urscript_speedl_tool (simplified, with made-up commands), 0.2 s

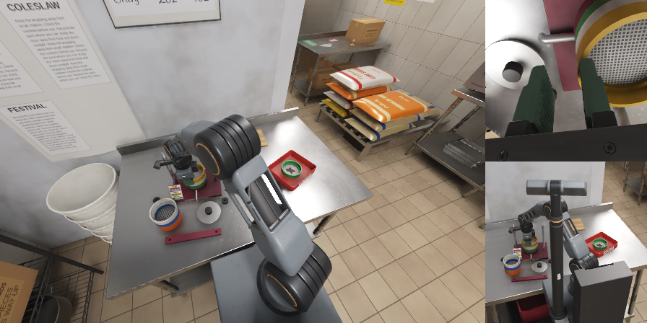R -224 612 444, -1 100 0, -20 0 98, 26. Base. Head -18 48. Camera 747, 0 75 66, 100 0 0

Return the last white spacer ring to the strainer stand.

speedl(in_tool([0.106, -0.149, -0.035, 0.00, 0.00, -0.47]), a=5)
rq_move(185)
set_base([0.000, 0.000, 0.00])
set_head([0.00, 0.00])
